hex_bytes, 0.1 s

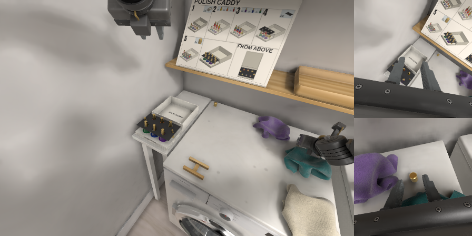R 563 505 415, 37 64 67, 87 0 -49, 40. L -64 88 428, 4 63 78, 100 1 -5, 35. Base. Head -3 41. Camera 557, 0 66 75, 100 0 0

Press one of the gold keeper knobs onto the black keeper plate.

81F7F28587F27BE7F1A2D800800800800800800AE8800800800800800
